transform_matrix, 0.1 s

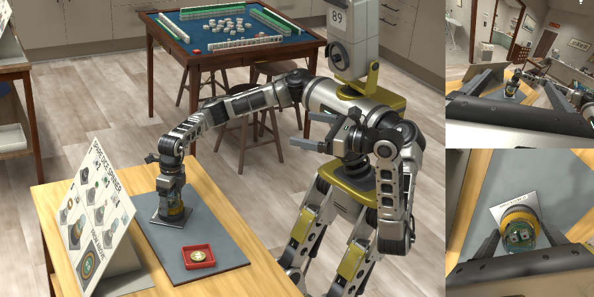R 543 -233 60, 0 1 -100, -84 -55 0, 85. L 399 172 467, 44 -90 -7, -89 -44 13, 110. Base. Camera 1347 1124 1155, -52 -70 -49, -81 58 3
right matrix: 0.546 -0.838 -0.001 0.543 -0.838 -0.546 0.006 -0.233 -0.005 -0.003 -1.000 0.060; gripper: 0.085
left matrix: 0.151 -0.886 0.438 0.399 -0.003 -0.443 -0.896 0.172 0.989 0.134 -0.070 0.467; gripper: 0.110
base: 0.000 0.000 0.000

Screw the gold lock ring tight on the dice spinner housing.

right matrix: 0.869 -0.495 0.006 0.543 -0.495 -0.869 0.005 -0.233 0.003 -0.007 -1.000 0.061
